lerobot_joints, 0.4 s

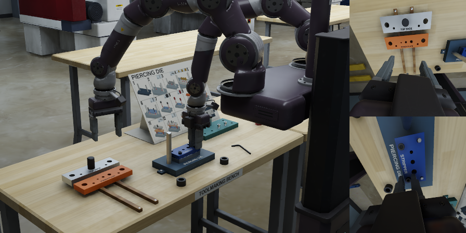R joints -33 52 38 79 -1 12 -57, 377 15 68, 0 0 -100, 100 0 0, 20. L joints 23 28 54 61 0 35 -39, 452 359 185, 0 1 -100, -28 -96 -1, 70. Torso joints 920. Base. Camera -681 1221 736, 66 -68 -33, -72 -69 0
{"right_j1.pos": -32.8, "right_j2.pos": 51.6, "right_j3.pos": 37.7, "right_j4.pos": 78.6, "right_j5.pos": -0.7, "right_j6.pos": 11.9, "right_j7.pos": -56.6, "right_grip.pos": 22, "left_j1.pos": 23.3, "left_j2.pos": 28.3, "left_j3.pos": 54.4, "left_j4.pos": 61.4, "left_j5.pos": -0.5, "left_j6.pos": 35.5, "left_j7.pos": -39.2, "left_grip.pos": 74, "t1.pos": 920.2, "forward.pos": 0.0, "left.pos": 0.0, "turn_left.pos": 0.0}

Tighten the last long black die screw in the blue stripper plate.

{"right_j1.pos": -32.8, "right_j2.pos": 51.8, "right_j3.pos": 37.4, "right_j4.pos": 78.8, "right_j5.pos": -1.1, "right_j6.pos": 12.1, "right_j7.pos": -86.1, "right_grip.pos": 1, "left_j1.pos": 23.3, "left_j2.pos": 28.2, "left_j3.pos": 54.5, "left_j4.pos": 61.5, "left_j5.pos": -0.5, "left_j6.pos": 35.4, "left_j7.pos": -39.2, "left_grip.pos": 74, "t1.pos": 920.2, "forward.pos": 0.0, "left.pos": 0.1, "turn_left.pos": 0.0}
